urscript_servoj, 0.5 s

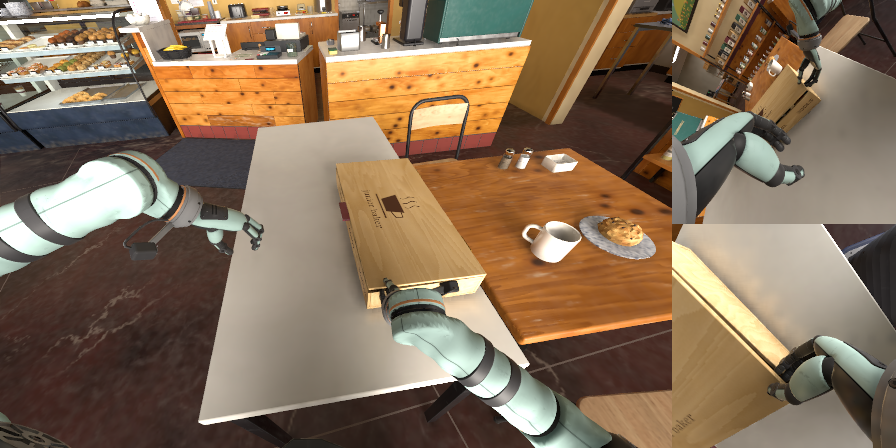R joints 43 17 -50 113 49 -108 -100, 474 31 854, 86 41 -29, -28 -10 -96, 13, tips 12 27 105, 18 52 105, 4 52 105. L joints 9 87 9 128 116 -74 4, 400 310 989, 9 8 -99, -59 81 1, 33, tips 13 -18 105, 18 -63 105, 3 -63 105. Torso joints 220. Base. Head 17 36. Camera 156 28 1347, 68 24 -69, 29 -95 -4
servoj([0.7522, 0.2886, -0.8748, 1.9648, 0.8602, -1.8866, -1.7447]) # right
rq_move(215) # right
set_thumb([0.012, 0.027, 0.105]) # right
set_index([0.018, 0.052, 0.105]) # right
set_middle([0.004, 0.052, 0.105]) # right
servoj([0.1566, 1.5134, 0.1652, 2.2286, 2.0261, -1.2867, 0.0712]) # left
rq_move(152) # left
set_thumb([0.013, -0.018, 0.105]) # left
set_index([0.018, -0.063, 0.105]) # left
set_middle([0.003, -0.063, 0.105]) # left
set_torso([0.220])
set_base([0.000, 0.000, 0.0000])
set_head([0.3019, 0.6203])

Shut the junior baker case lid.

servoj([0.7475, 0.2936, -0.8788, 1.9665, 0.8539, -1.8783, -1.7469]) # right
rq_move(213) # right
set_thumb([0.013, 0.027, 0.105]) # right
set_index([0.018, 0.051, 0.105]) # right
set_middle([0.003, 0.054, 0.105]) # right
servoj([0.1588, 1.5136, 0.1629, 2.2278, 2.0261, -1.2866, 0.0711]) # left
rq_move(151) # left
set_index([0.018, -0.064, 0.105]) # left
